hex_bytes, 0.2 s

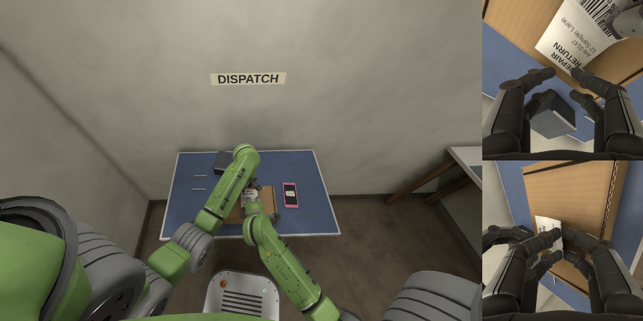R 48 751 303, 0 79 61, 0 61 -79, 0, tips 19 -8 146, 18 5 146, -18 6 146, -18 -6 147. L 12 748 402, -2 99 13, -77 7 -64, 19, tips 19 18 147, 18 -17 147, -18 -18 147, -18 19 146. Base. Camera 1622, 0 81 58, 100 0 0

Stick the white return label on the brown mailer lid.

7FD81980C80A804801FFF8008008008008008008008008008008008008797998928077E67F1D81800800800800800800800800800800800800800800800
